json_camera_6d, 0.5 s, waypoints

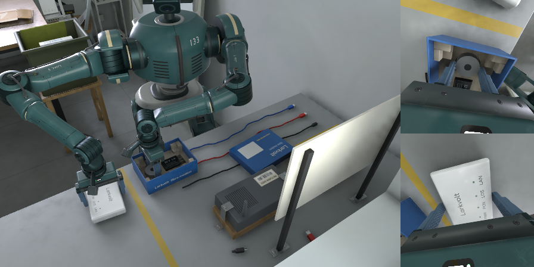R -310 202 1020, 1 74 67, -92 27 -29, 110. L -162 119 1090, 1 74 67, -52 -57 64, 52. Base. Camera 855, -1 -74 -67
{"right": {"position": [-0.310, 0.202, 1.020], "rotation": [0.399, 0.610, -0.684, -0.917, 0.275, -0.290], "gripper": 0.110}, "left": {"position": [-0.162, 0.119, 1.090], "rotation": [-0.854, 0.356, -0.378, -0.519, -0.568, 0.639], "gripper": 0.052}, "base": [0.000, 0.000, 0.000]}

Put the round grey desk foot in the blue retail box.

{"right": {"position": [-0.310, 0.203, 1.020], "rotation": [0.399, 0.610, -0.685, -0.917, 0.275, -0.290], "gripper": 0.102}, "left": {"position": [-0.162, 0.120, 1.092], "rotation": [-0.854, 0.361, -0.374, -0.519, -0.564, 0.642], "gripper": 0.064}, "base": [0.000, 0.000, 0.000]}
